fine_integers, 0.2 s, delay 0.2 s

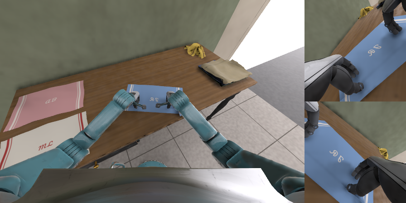R 496 -103 822, 2 0 -100, 100 -7 2, 26, tips 16 27 124, 21 67 125, 4 67 125. L 496 99 822, 1 0 -100, -100 7 -1, 26, tips 15 -26 124, 21 -68 125, 4 -68 125. Base. Head 0 55. Camera 135 0 1367, 57 0 -82, 0 -100 0
49592,-10350,82245,22926,21327,171,2572,1562,2650,12416,2066,6706,12508,385,6738,12528,49610,9857,82227,-21402,22933,-112,2636,1508,-2631,12423,2086,-6755,12537,412,-6778,12505,0,0,0,-13,9596

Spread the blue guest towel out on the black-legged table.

49601,-10353,81928,22929,21326,164,2578,1541,2594,12410,2066,6761,12493,379,6742,12470,49615,9859,81953,-21403,22935,-111,2661,1513,-2562,12401,2087,-6738,12533,411,-6774,12509,0,-1,0,-13,9593
